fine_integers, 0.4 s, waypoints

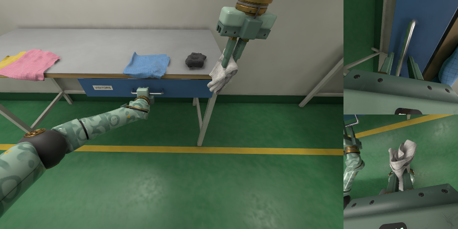R 625 -161 319, -1 8 -100, 3 -100 -8, 11. L 817 126 46, 93 -1 -37, 37 0 93, 36. Base. Head 0 48. Camera 252 0 515, 67 0 -74, 0 -100 0
62457,-16070,31857,-30656,-426,99,1063,81738,12629,4633,14837,14806,9988,3571,0,0,0,2,8390

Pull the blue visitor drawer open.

62444,-16061,31879,-30674,-413,100,568,82016,12598,4487,14857,14816,9977,3571,2,6,0,-1,8383
